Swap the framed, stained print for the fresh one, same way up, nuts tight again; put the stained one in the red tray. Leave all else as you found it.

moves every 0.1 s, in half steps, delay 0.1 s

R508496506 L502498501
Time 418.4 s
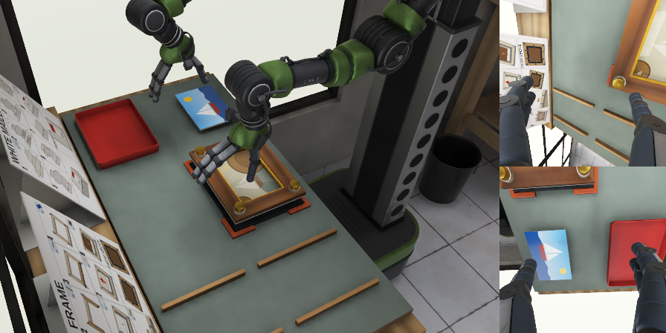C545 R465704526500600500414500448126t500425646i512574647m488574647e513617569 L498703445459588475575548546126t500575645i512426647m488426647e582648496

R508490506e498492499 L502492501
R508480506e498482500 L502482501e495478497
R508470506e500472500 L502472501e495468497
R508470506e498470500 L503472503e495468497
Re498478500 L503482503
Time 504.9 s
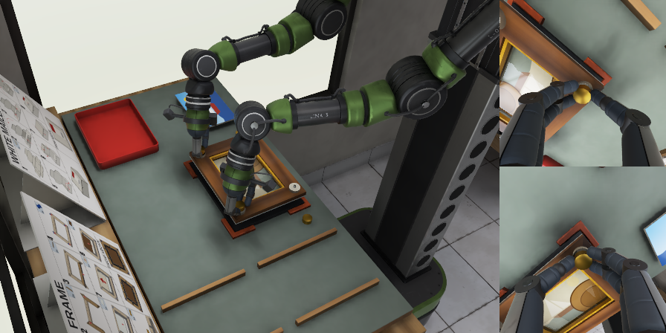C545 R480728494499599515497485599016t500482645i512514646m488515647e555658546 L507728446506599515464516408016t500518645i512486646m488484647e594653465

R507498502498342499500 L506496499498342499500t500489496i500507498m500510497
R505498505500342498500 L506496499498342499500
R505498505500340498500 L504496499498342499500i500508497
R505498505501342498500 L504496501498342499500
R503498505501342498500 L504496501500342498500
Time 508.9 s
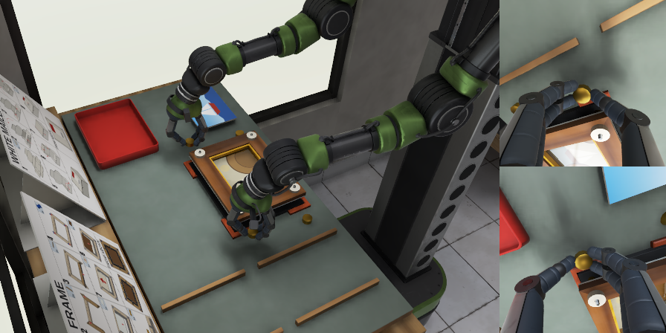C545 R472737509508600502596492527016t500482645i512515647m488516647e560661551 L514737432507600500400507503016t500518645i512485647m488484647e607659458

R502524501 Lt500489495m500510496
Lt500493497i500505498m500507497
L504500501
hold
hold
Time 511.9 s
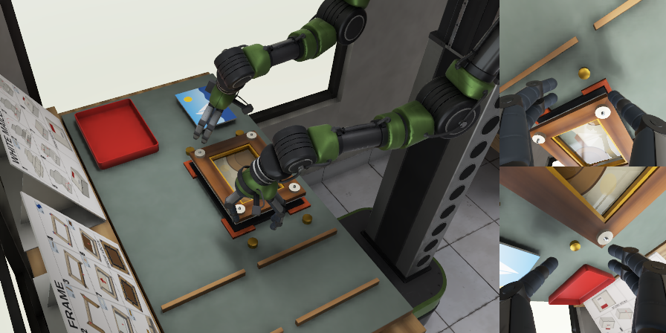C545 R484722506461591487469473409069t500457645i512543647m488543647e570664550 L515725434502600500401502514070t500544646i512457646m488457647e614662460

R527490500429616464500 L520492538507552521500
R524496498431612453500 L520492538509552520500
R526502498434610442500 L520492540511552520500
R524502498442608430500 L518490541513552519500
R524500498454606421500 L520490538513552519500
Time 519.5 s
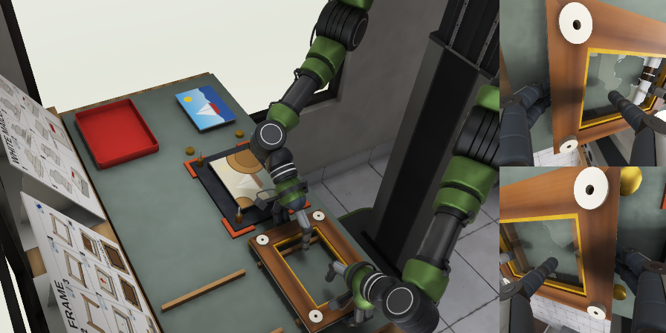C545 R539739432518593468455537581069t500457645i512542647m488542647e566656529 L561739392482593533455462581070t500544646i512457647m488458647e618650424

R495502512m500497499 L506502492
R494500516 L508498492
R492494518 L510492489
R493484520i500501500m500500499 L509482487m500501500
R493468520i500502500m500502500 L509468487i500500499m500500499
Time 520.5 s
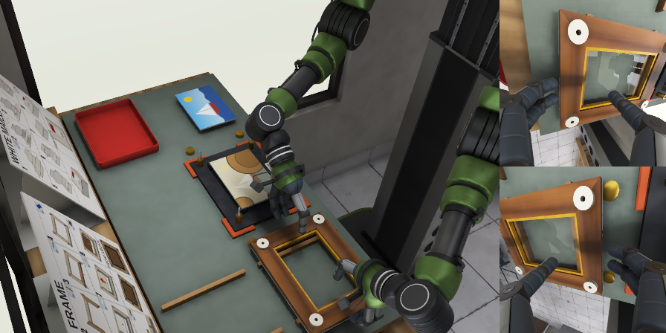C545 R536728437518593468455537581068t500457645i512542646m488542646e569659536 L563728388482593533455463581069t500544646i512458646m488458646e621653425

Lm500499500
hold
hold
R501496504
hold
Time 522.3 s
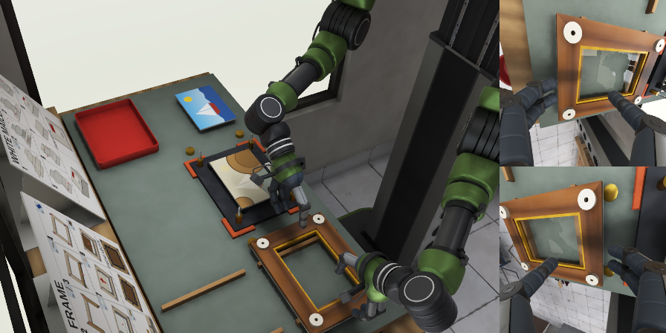C545 R536724437518593468455537582069t500456645i512542646m488542646e569660537 L563724388482593533455462581070t500544646i512457646m488457646e622654427

R487466522495438512500t500475500i500524500m500522500 L485480516500494502500
R480464529490410519500t500478501i500520501m500524500 L479472522500492502500
R478476538483390533500t500486500i500514500 L474466527500490502500
R477494543476380545500t500493500i500508500 L470462530502490501500
R482508544471380559500 L470460530502490501500
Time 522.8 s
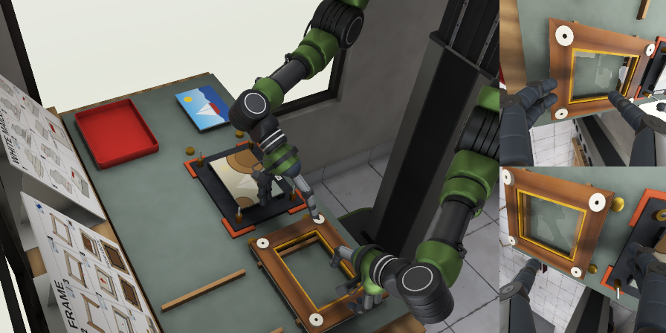C545 R533720442520594472417532546126t500427646i512571647m488573646e561654530 L559720391480592532452462579070t500544646i512457646m488457646e623657432

R484516545467384568500 L468458530502490501500
R486506543471388575500 L468458530500490502500
R484492545479390581500 L469458532500488502500
R484476545492390586500 L469460532502488501500
R482468545503392590500 L468458530502490501500
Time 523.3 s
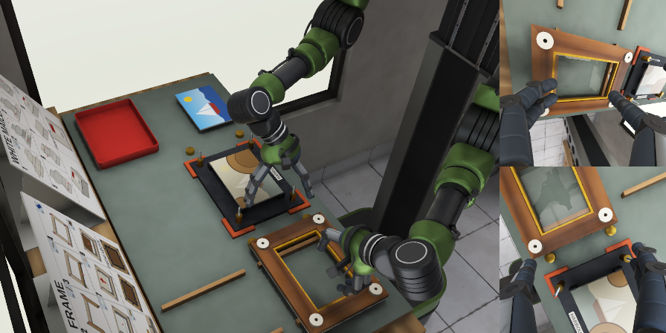C545 R528721450499593462406486468126t500425646i512574647m488574647e567658534 L552712396477592532447461575070t500544646i512457646m488457646e623659437

R480472544517392588500 L468460528502490501500
R478480544529392584500 L468460528502490501500
R477496543541388576500 L468460530500488502500
R477510543550386568500 L468460530500488502500
R475520543557384556500 L468460530500488502500
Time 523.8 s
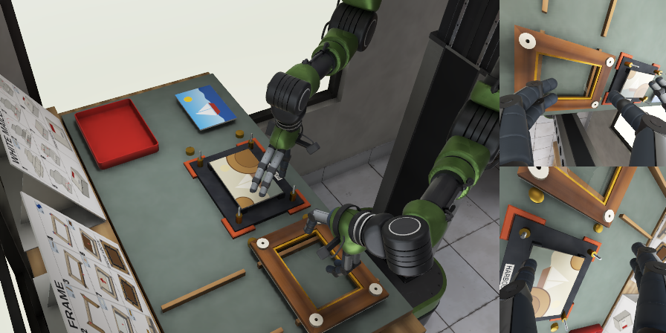C545 R523718458474590464473458414126t500425646i512574647m488574647e577662538 L546705401474591531441460570070t500544646i512457646m488457646e623661441

R475524543560380545500 L468458530502490501500
R475520543562378534500 L468458530502490501500
R475514543561374524500 L466458531503490503500
R474506543561372512500 L468460530501488504500
R474500545558370500500 L468460530500488502500
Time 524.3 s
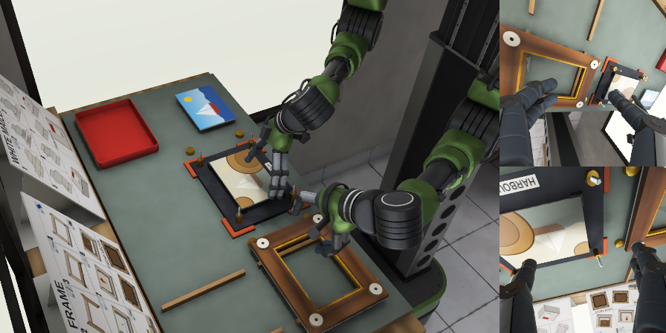C545 R519721465473593477549492413126t500425646i512574647m488574647e580664541 L540697406471591530437458566070t500544646i512457646m488457646e623661444

R472496546551368492500 L469460532500490502500
R470496546546366487500 L468460530500490502500
R470496546536366485500 L468460530502490501500
R470494546526366488500 L468460530502490501500
R473494542516382490500 L473464525500490502500
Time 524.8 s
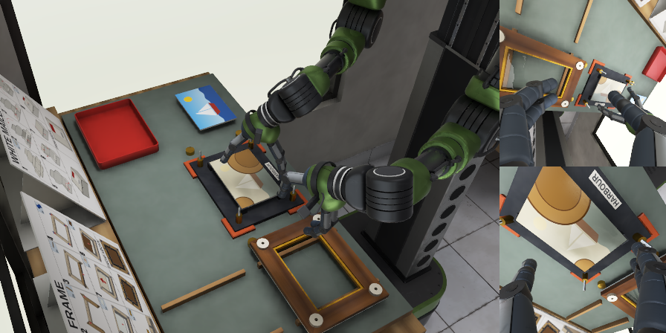C545 R513722475495600495600505496126t500425646i512574647m488574647e581666550 L533689412468590529432457560070t500544646i512457646m488457646e622662447

R479494532509404494500 L479472522500492502500
R485494522503436497500 L487480515
R493496512
hold
hold
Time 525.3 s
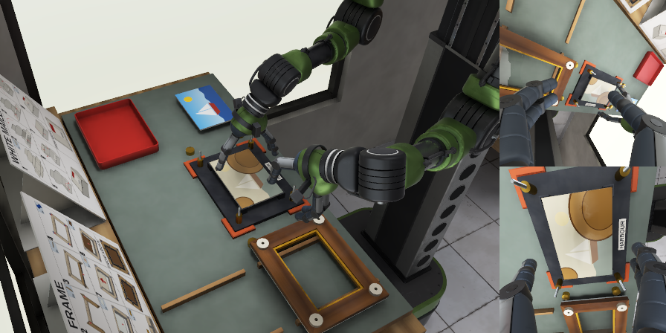C545 R510721480500600500589500546126t500425646i512574647m488574647e582667554 L529685416466590528430456557070t500544646i512457646m488457646e622662448

hold
hold
R501522504
R501548504
R501576504502500500500
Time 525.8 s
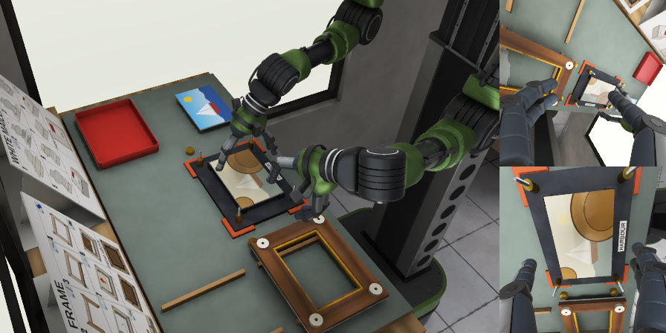C545 R510722480500600500588500548126t500425646i512574647m488574647e582667554 L529685416466590528430456557070t500544646i512457646m488457646e622662448

R501590504
R503578503
R503556503
R503530503
hold
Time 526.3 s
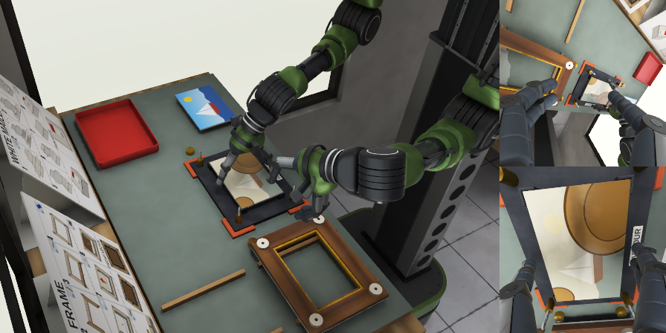C545 R510737480501600501588499548126t500425646i512574647m488574647e581667553 L529685416466590528430456557070t500544646i512457646m488457646e622662448

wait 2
R500500502
hold
Rt500504500i500496500m500496500
Rt500512500i500488500m500488500
Rm500488500
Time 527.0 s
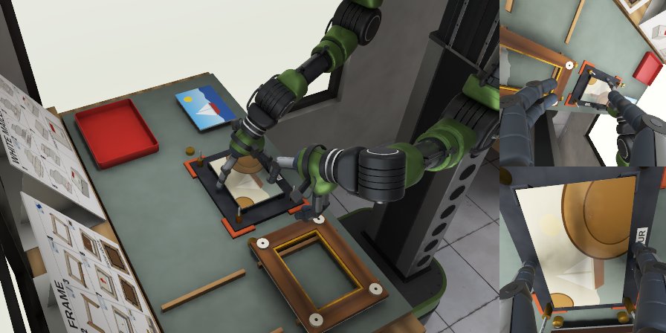C545 R510738480500600501588499548126t500426646i512573647m488573647e581667553 L529685416466590528430456557070t500544646i512457646m488457646e622662448

Rt500505500i500499500m500499500
Rt500501502i500501501m500500501
Rt500504503i500498502m500497502
Ri500495502m500495502
R502492501t500506501i500495501m500494501
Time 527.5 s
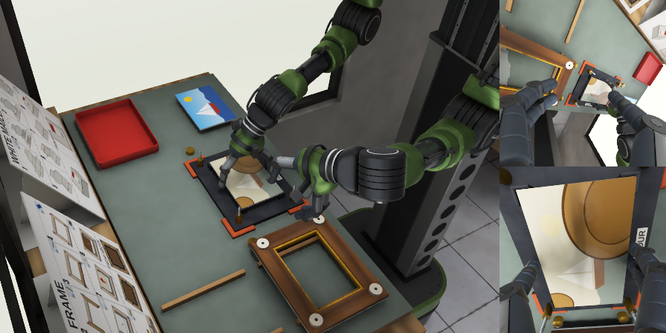C545 R510738480500600501588499548118t500433647i512567647m488567647e581667553 L529685416466590528430456557070t500544646i512457646m488457646e622662448

R502482501
R502452501
R500422502
R500408502
R500412502
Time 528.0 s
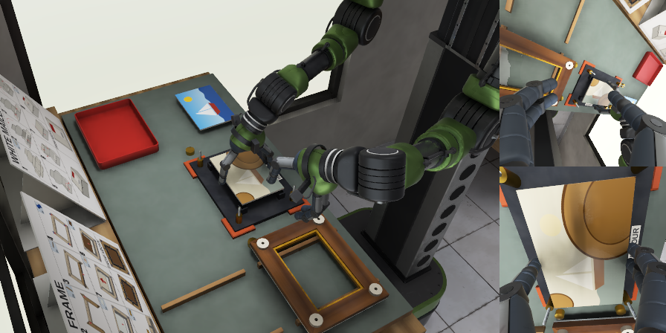C545 R510733480500600500588500548116t500433646i512567647m488567647e581667554 L529685416466590528430456557070t500544646i512457646m488457646e622662448

R502438501
hold
hold
R500494502
hold
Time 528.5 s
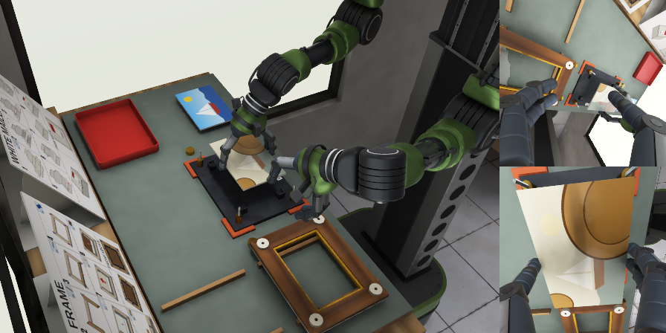C545 R510721480500600500588500548116t500433646i512567647m488567647e581667554 L529685416466590528430456557070t500544646i512457646m488457646e622662448

hold
R493496506499516502500
R482492511499536502500
R467488518497566503500
R455482525495594503500 L500496502
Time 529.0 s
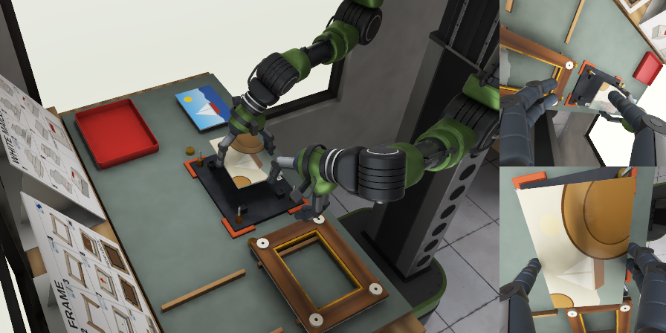C545 R508720481500600500592500538116t500433646i512567647m488567647e581667554 L529685416466590528430456557070t500544646i512457646m488457646e622662448

R444480530491614504500
R438476532485622508500 L500494502
R438478534480626511500
R438476534476626512500 L502494501
R438476534470626513500 L502494501
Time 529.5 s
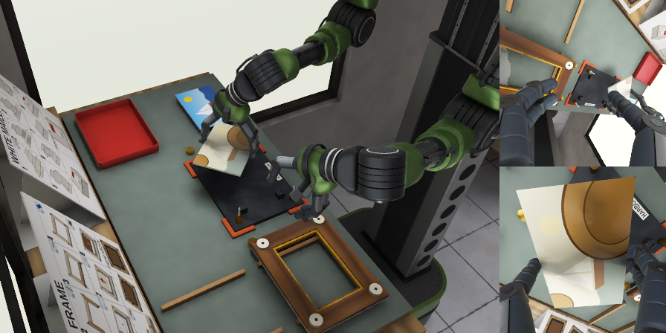C545 R497717486494600493593503462116t500433646i512567647m488567647e576665548 L529684416466590528430456557070t500544646i512457646m488457646e621662448

R439478536466624514500 L502494501
R439478536460624514500
R439478536457622510500 L500494502
R439476536454622505500
R439478536453620501500 L501494504
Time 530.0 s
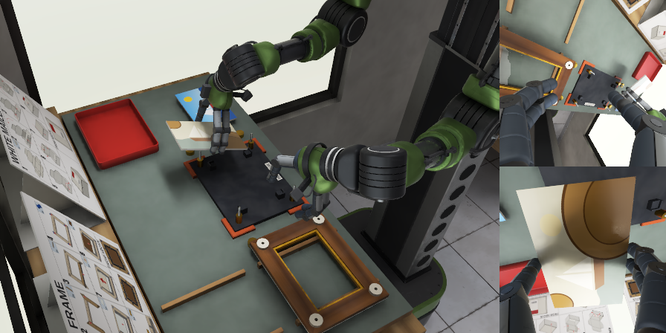C545 R484713492475595480532489406116t500433646i512567647m488567647e569663545 L529683415466590528430456557070t500544646i512457646m488457646e621662448

R439478536452620495500
R439478536451620491500 L503494503
R437476536450618488500
R437476536449618484500 L502494501
R437476536450618479500i500497501m500494502
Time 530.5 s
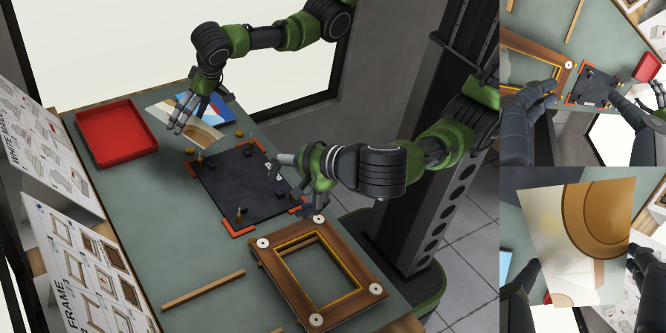C545 R471708499460588476454458421116t500433646i512567647m488567647e559659545 L529683416466590528430456557070t500544646i512457646m488457646e621662448

R437476536449616475500 L502494501
R436476534450616473500
R434474535451616469500 L500494502
R434474535455618466500
R436474534457618465500 L502494501
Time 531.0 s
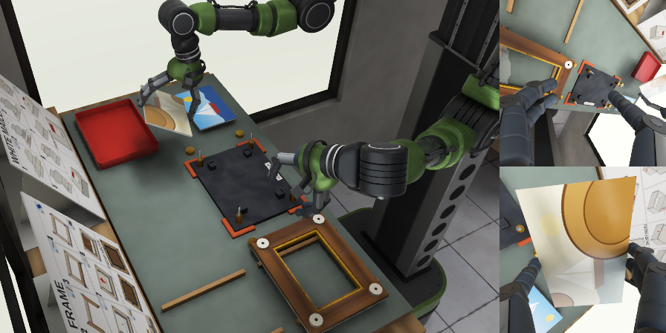C545 R457704506458589481409458504117t500433646i512567647m488567647e545653549 L529682416466590528430456557070t500544646i512457646m488457646e621662447

R438476534460618462500
R438474532464618461500 L502494501
R438474532470620460500
R438476532476620459500 L502496501
R437476530481620457500 L502496501
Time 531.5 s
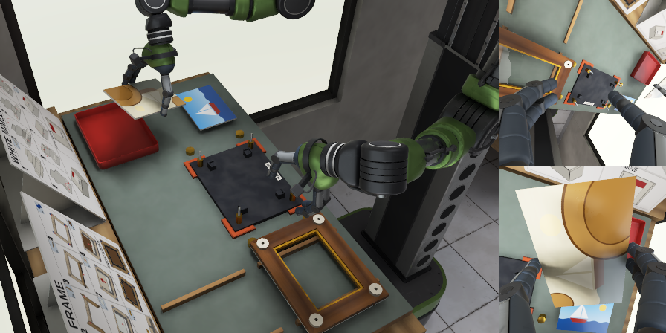C545 R443699512470595490439489578117t500433646i512567647m488567647e534646553 L529681416466590528430456557070t500544646i512457646m488457646e621662447

R437476530485622456500 L502496500
R437476530488624460500 L502494500
R439476529490624465500
R439476529493626473500
R440474531495628481500 L504496501
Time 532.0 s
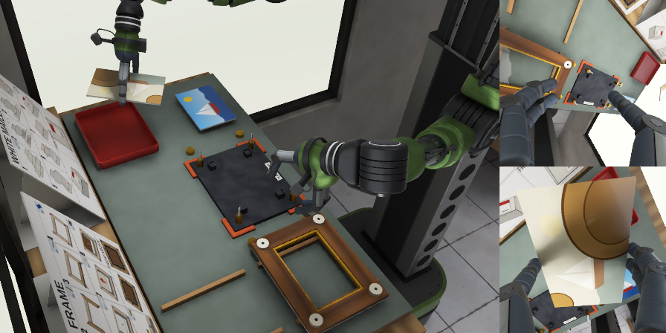C545 R432696518491600498509503600117t500433646i512567647m488567647e525638554 L528681416466590528430456557070t500544646i512457646m488457646e621662447

R439474529497626486500 L504494501
R441476529498622492500
R450478522499604496500
R463482517500580500500
R478488510500550502500
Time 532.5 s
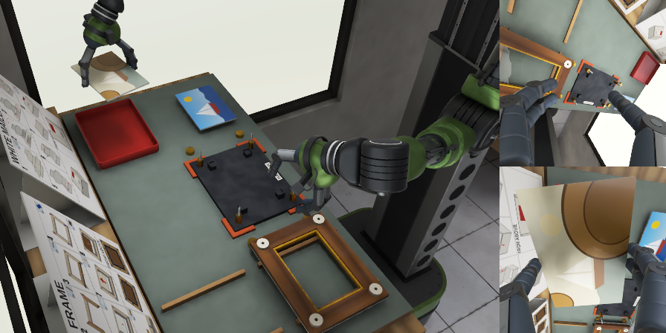C545 R420692524500600500579500561117t500433646i512567647m488567647e520632553 L529680416466590528430456557070t500544646i512457646m488457646e621662447

L502498501
hold
R502496501
hold
hold
L502498500
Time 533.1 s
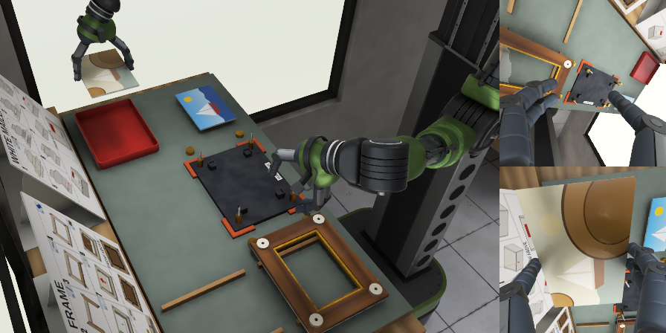C545 R418691524499600500588501548117t500433646i512567647m488567647e519630551 L529680416466590528430456557070t500544646i512457646m488457646e621662447

hold
R506498499
L503498497
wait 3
R504496501
hold
hold
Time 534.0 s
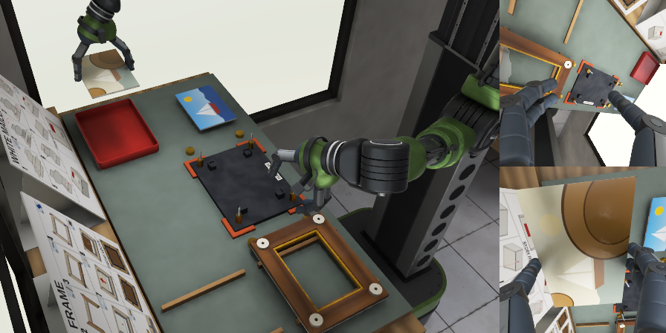C545 R418691524499600500588500548117t500433646i512567647m488567647e519631551 L529680415466590528430456557070t500544646i512457646m488457646e621662447

R504500501 L504502501
R504508501e494504499 L504510501e498510499
R504522501e494516499 L502524501e498524499
R504538499e494532499 L502538501e498538499
R502552500e493540498 L502552501e498548499
R502562500e493544498 L502562500e498554499
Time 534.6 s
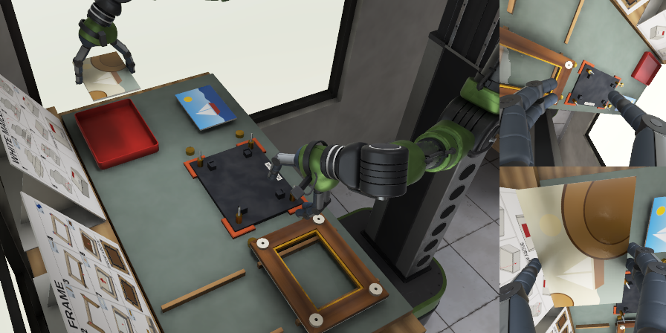C545 R419695524499600500588500548117t500433646i512567647m488567647e519636551 L529684415466590528430456557070t500544646i512457646m488457646e621667447

R502562501e494548499 L502564500e498556499
R502558501e494550499 L502560500e498556499
R504554501e496550499 L502556501e498556499
R504554501e496548499 L502556501e498554499
R504552501i500498500e496548499 L502552501e498554499
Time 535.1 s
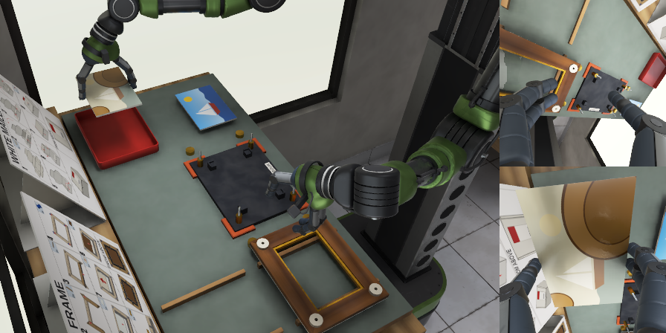C545 R418706524499600500588500548117t500433646i512567647m488567647e519644551 L529695415466590528430456557070t500544646i512457646m488457646e621676447

R504552501e494548499 L502552501e497554497
R502552500e494548499 L502552500e497554497
R502552500e494548499 L502554500e497554497
R502552500e494548499 L502554500e497554497
R504552501e496550499 L502554501e498554499
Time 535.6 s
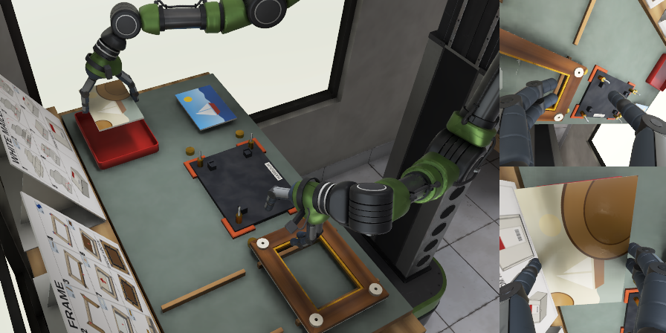C545 R418719524499600500588500548117t500433646i512567647m488567647e519657551 L529708415466590528430456557070t500544646i512457646m488457646e621689447

R504552501e496548499 L502552501e498554499
R504552501e496548499 L502552501e498554499
R504550501e496548499 L502552500e497554497
R502546501e496548499 L502546500e495554497
R502534501e496546499 L502536500e495550495
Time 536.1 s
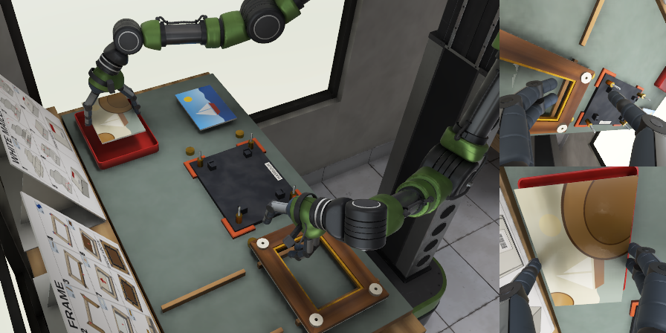C545 R418728524499600500588500548117t500433646i512567647m488567647e519666551 L529717415466590528430456557070t500544646i512457646m488457646e621698447

R502520501e496530499 L502522501e495534495
hold
R504502501
hold
hold
